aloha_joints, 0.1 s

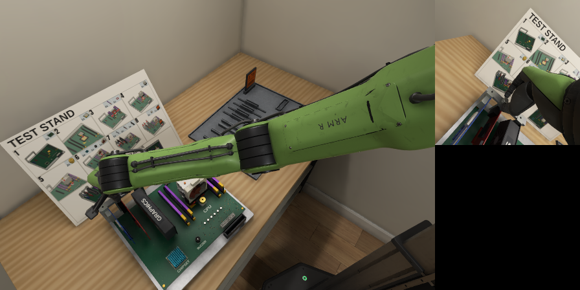R joints 20 33 61 -62 52, 522 -530 112, -4 -3 -100, 51 -86 1, 8, tips 16 30 125, 16 61 125, 6 45 69, -10 41 62. Torso joints 889. Base. Camera 390 -117 730, -25 -57 -78, -91 41 0
[0.350, 0.574, 1.072, -1.085, 0.916, 0.09, 0.016, 0.030, 0.125, 0.016, 0.061, 0.125, 0.006, 0.045, 0.069, -0.010, 0.041, 0.062, 0.889, 0.000, 0.000, 0.000]

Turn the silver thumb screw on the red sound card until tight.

[0.351, 0.573, 1.072, -1.086, 0.916, 0.05, 0.005, 0.033, 0.125, 0.026, 0.059, 0.126, 0.006, 0.045, 0.068, -0.010, 0.041, 0.062, 0.889, 0.000, 0.000, 0.000]
